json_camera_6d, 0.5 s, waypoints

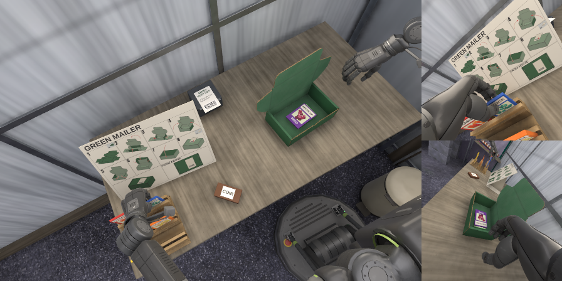R 544 -227 944, 5 40 91, -98 19 -3, 42, tips 15 19 125, 21 75 125, 4 75 125, -12 76 121, -27 78 109. L -215 209 862, 7 29 95, 47 83 -29, 6, tips 15 -34 125, 24 -56 125, 6 -53 126, -10 -41 66, -21 -39 59. Base. Camera 1008, -11 -38 -92
{"right": {"position": [0.544, -0.227, 0.944], "rotation": [0.189, 0.895, -0.404, -0.981, 0.193, -0.033], "gripper": 0.042, "thumb": [0.015, 0.019, 0.125], "index": [0.021, 0.075, 0.125], "middle": [0.004, 0.075, 0.125], "ring": [-0.012, 0.076, 0.121], "little": [-0.027, 0.078, 0.109]}, "left": {"position": [-0.215, 0.209, 0.862], "rotation": [0.881, -0.465, 0.080, 0.467, 0.835, -0.292], "gripper": 0.006, "thumb": [0.015, -0.034, 0.125], "index": [0.024, -0.056, 0.125], "middle": [0.006, -0.053, 0.126], "ring": [-0.010, -0.041, 0.066], "little": [-0.021, -0.039, 0.059]}, "base": [0.000, 0.000, 0.000]}

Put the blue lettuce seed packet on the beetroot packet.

{"right": {"position": [0.544, -0.227, 0.944], "rotation": [0.189, 0.895, -0.405, -0.981, 0.192, -0.033], "gripper": 0.042, "thumb": [0.015, 0.019, 0.124], "index": [0.021, 0.075, 0.125], "middle": [0.004, 0.076, 0.125], "ring": [-0.013, 0.075, 0.121], "little": [-0.027, 0.077, 0.109]}, "left": {"position": [-0.226, 0.174, 0.779], "rotation": [0.885, -0.459, 0.075, 0.459, 0.838, -0.294], "gripper": 0.000, "thumb": [0.016, -0.043, 0.122], "index": [0.023, -0.051, 0.124], "middle": [0.006, -0.050, 0.123], "ring": [-0.010, -0.041, 0.064], "little": [-0.021, -0.039, 0.057]}, "base": [0.000, 0.000, 0.000]}
